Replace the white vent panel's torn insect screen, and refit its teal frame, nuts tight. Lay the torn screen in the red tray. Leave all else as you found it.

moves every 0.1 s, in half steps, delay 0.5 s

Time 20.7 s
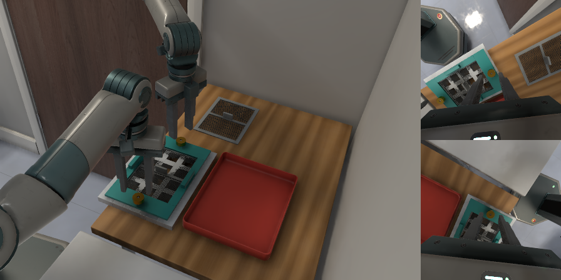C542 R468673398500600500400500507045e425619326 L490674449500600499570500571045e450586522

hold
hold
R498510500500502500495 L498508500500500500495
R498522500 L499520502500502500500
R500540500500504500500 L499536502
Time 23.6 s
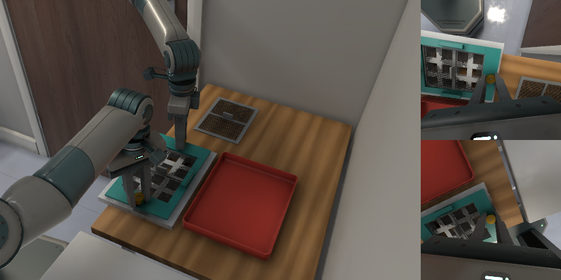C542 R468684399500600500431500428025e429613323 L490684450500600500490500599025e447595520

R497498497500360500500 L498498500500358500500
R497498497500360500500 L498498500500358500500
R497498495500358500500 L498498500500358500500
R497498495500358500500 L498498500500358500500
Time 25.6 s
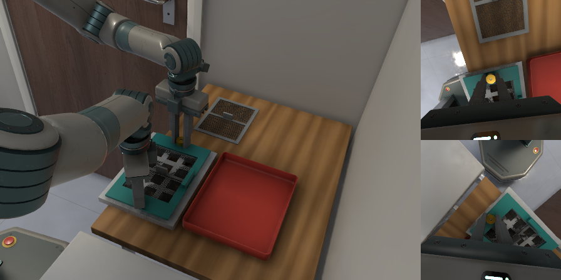C542 R468684399499600500459500591025e447578325 L490683450500600500596500473025e426628505

hold
R498498499500548500512 L498498499500548500512
R498498499500596498500 L498498499500596500500
R498498499500630498500 L498498499500630500500
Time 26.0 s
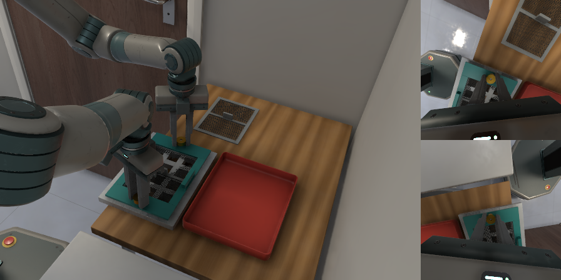C542 R468684399500600500425500567025e448576326 L490683450500600500599500514025e423633500

R496498499500638500500 L498496499500638500500
R496498501502640500500 L498496499500640500500
R498498499500642500500 L498496500500642500500
R498498499500642500500 L498498500500642500500
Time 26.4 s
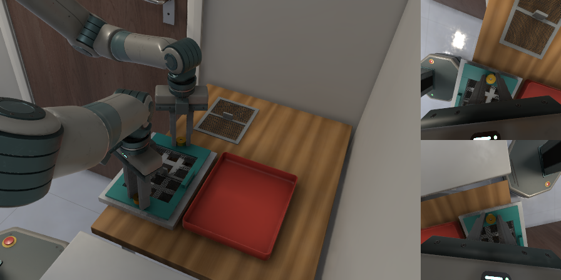C542 R468684398500600500444500583037e447577326 L490684450500600500599500489037e425630503

R498498499500642500500 L498498499500642500500
R498498499500642498500 L498496499498640500500
R498498499500642498500 L498496499500640500500
R498498500500642498500 L498496500500642500500
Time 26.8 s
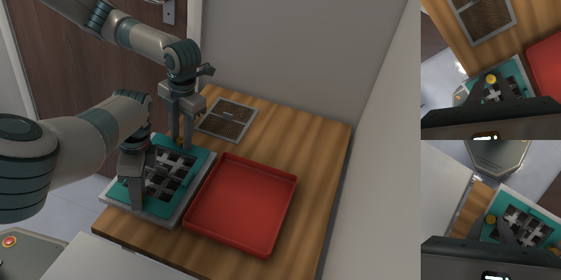C542 R468684399500600500525500597037e446582324 L490683450500600500557500418037e431621511

R498498499500642500500 L498498499500642500500
R498498499500642500500 L498498500500642500500
R498498499500642498500 L498498499500642502500
R498498500500640498500 L498496500500640500500
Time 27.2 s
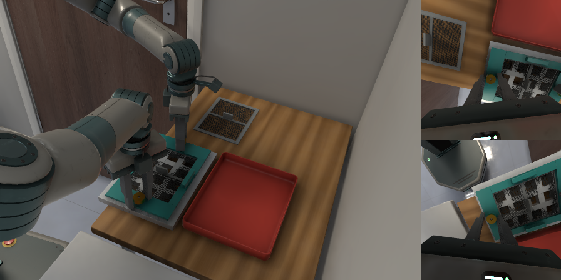C542 R468683398500600500590500543037e444588322 L490683450501600500475500403037e436613515

R498498500500640498500 L498496499500640500500
R498500499500642498500 L498496499500642500500
R498500499500642498500 L500496498500642500500
R498498499500642498500 L498498499500642500500
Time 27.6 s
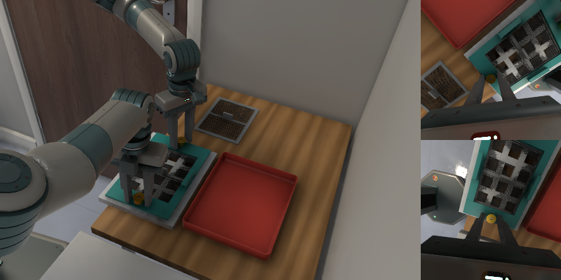C542 R468684398499600500591501459037e440594321 L490684450500600500410500457037e440606518

R498498499500640500500 L498498499500642500500
R498498499500640500500 L498498500500642500500
R498500499500642500500 L498496499500640500500
R498500499500642498500 L498498499500640500500
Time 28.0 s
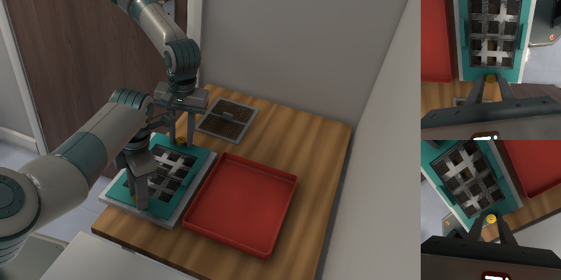C542 R468684399500600500528500404037e436602321 L490683450500600500409500541037e443600519

R498498499498640499500 L498498499500638500500
R498498499498626499500 L498498499500628500500
R498498499500610498500 L498498500500610500500
R498498499500586498500 L498496499498586500500
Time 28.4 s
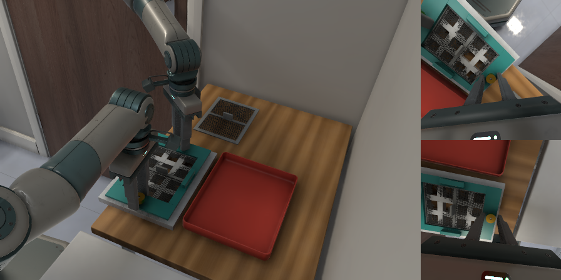C542 R468683399499600500445500416037e431610322 L490684450500600500472500596037e446596520

R498498499500560500480 L498496499500560500480
R498498500500520500500 L498496499500520500500
R498498500500482500500 L498498499500482500500
R498498500500444500500 L498498500500444500500
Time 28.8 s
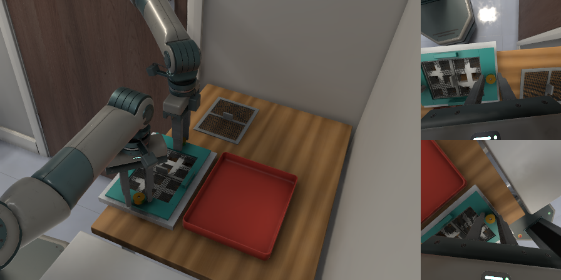C542 R468684398500600500402500480037e425618325 L490684450500600500548500588037e448592520

R498498499500418500500 L498498499500418500500
R498498499500392500500 L498498499500392500500
R498498499500374500490 L498498499500374500500e493516498
R498498499500364500500 L498498499500364500500
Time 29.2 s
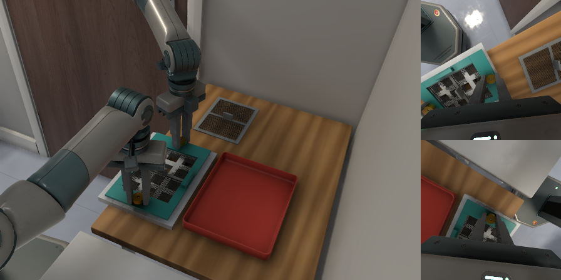C542 R468683398500600500400500500025e423621326 L490683450500600500565500576025e449591520

R498498499500360500500 L498498499500360500500
R498498499500358500500 L498498500500360500500
R497498497500358500500 L498498500500358500500
R497498497500358500500 L498498500500358500500
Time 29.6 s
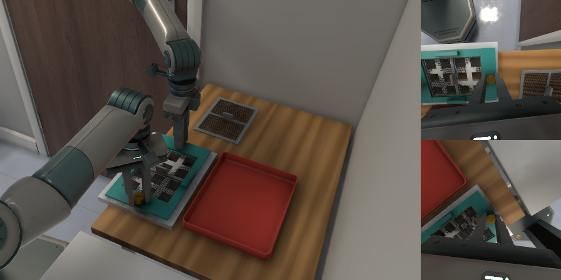C542 R468683399500600500417500444025e428614323 L490683450500600500511500599025e447594520

R497498497500360500500 L498498500500358500500
R497498497500360500500 L498498500500358500500
R497498495500358500500 L498498500500358500500
R497498495500358500500 L500498500500358500500
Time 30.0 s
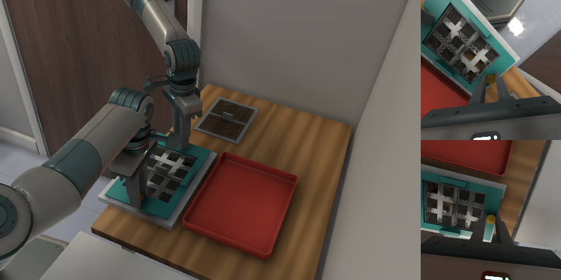C542 R468683399500600500489500401025e434605321 L490683450500600500432500573025e445598520

R497498495500358500500 L500498500500358500500
R497498495500358500500 L500498500500358500500
R499498494500358500500 L498498500500358500500
R499498494500358500500 L498498500500358500500
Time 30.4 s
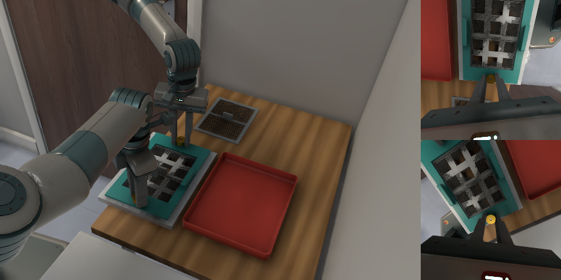C542 R468683399500600500568500427025e439597321 L490683450500600500400500495025e442603519

R499498496498360500500 L498498500500358500500
R499498496498360500500 L498498500500358500500
R499498496498358500500 L500498500500358500500
R499498496498358500500 L500498500500358500500
